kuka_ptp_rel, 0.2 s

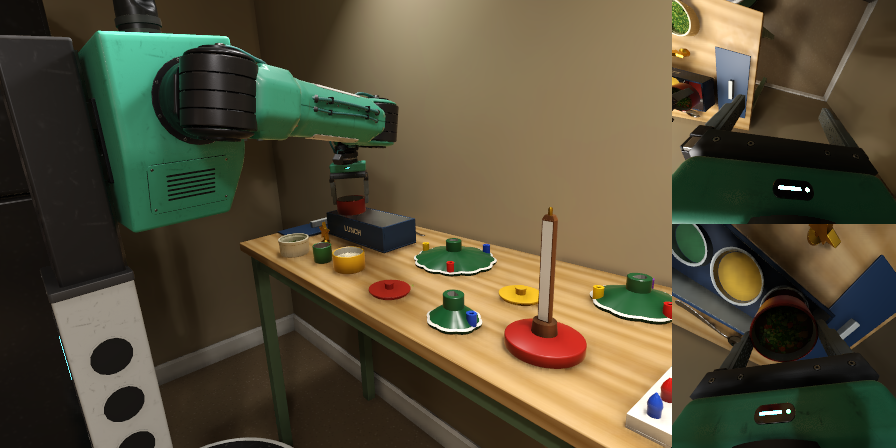R joints 80 -10 -91 53 -99 84 -159, 644 161 114, 1 0 -100, -67 74 0, 91. L joints 127 78 -116 105 100 -98 26, 499 498 329, 0 0 -100, 0 100 0, 110. Torso joints 688. Base. Camera -183 -828 393, 59 77 -27, 78 -63 -9

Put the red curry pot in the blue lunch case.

R: PTP_REL {A1 -2.36, A2 -0.68, A3 -1.46, A4 -2.10, A5 -1.05, A6 -2.44, A7 -0.98}
R: GRIP(86.3)
